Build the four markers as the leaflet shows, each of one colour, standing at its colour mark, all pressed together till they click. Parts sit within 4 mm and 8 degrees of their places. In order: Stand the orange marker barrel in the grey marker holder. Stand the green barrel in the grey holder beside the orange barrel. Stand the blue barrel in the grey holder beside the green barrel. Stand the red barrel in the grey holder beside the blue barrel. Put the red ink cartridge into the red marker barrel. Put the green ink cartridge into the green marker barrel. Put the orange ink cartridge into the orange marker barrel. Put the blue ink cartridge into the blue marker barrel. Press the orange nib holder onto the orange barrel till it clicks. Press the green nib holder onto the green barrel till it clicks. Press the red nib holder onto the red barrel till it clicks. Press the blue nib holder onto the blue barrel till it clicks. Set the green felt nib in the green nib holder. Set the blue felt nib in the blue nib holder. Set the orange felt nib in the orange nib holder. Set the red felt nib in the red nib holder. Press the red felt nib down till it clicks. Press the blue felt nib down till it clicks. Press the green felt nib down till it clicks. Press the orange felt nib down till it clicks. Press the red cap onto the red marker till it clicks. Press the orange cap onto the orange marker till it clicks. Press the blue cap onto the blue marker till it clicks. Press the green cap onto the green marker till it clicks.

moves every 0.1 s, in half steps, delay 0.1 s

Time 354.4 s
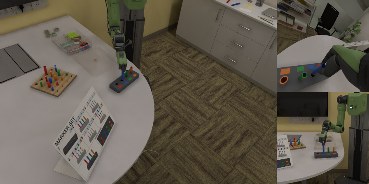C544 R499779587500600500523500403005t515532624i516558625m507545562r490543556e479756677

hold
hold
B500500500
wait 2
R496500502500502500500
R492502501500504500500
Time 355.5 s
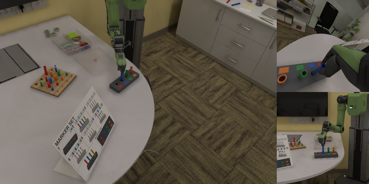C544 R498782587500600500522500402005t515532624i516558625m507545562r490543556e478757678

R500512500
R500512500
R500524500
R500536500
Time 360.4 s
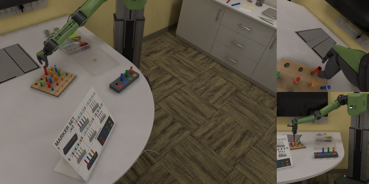C544 R359784597500600500416500555019t515523624i515571625m507543574r490541566e419718645

hold
R501516501500492500500t500504500i500496500
R501530501500486500500t500505500i500495500
R501530501500486500500t500505500i500495500
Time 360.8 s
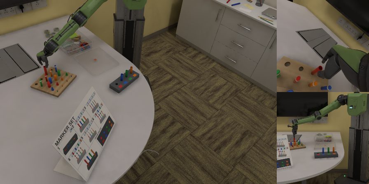C544 R359787597500600500414500552016t515525624i515569625m507543574r490541566e419719646

R500522500500488500500t500504500i500495500
R500514500t500504500i500495500
R500506500500496500500t500504500i501495500
Rt500504500i501495500
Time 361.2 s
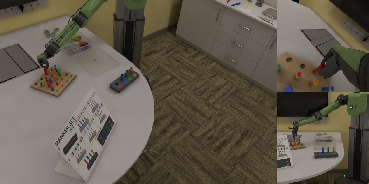C544 R359791597500600500411500546008t515530624i515563626m507543574r490541566e420721647

Rt500504500i501495500
Rt500503499i500497499
Rt501508497i501493497m500500498r500500498
Rt501512496i501488496m500500497r500500497
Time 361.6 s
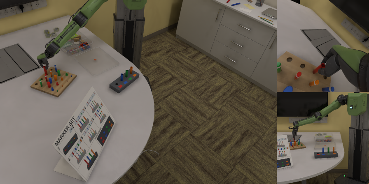C544 R359791597500600500411500545005t515531625i516560626m507543574r490541566e420721647

Ri502488496m500500497
R500496500499502501500t501512496m500500497r500500497
R500480500499510501500m500500497r500500497
R501458499500518500500m500500497
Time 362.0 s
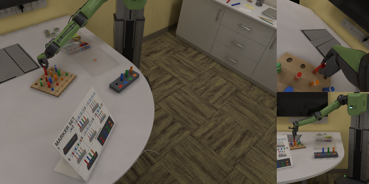C544 R359790597500600500411500546004t515533624i516559625m507543570r490541562e420721647

R505434491500520500500t502512497m500500497r500500497
R514416481500516500500
R543414469501506499500m500500497r500501497
R574424461501494499500
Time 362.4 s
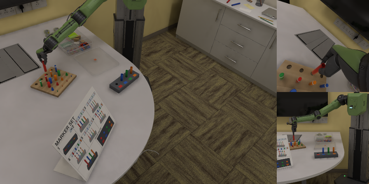C544 R361775594499600500418500557004t515533624i516559625m507544567r490541559e418717645

R600444460500478500500m500500497r500501498
R608462465500464500500
R602478473501454499500
R589488478501448499500t503512496m500501499r500501499
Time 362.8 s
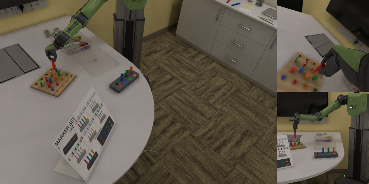C544 R382763586499600499408499540004t515533624i516559625m507544564r490542557e420722648

R581494478501446499500
R577496480501448499500
R575498481501448499500
R575500481501448499500
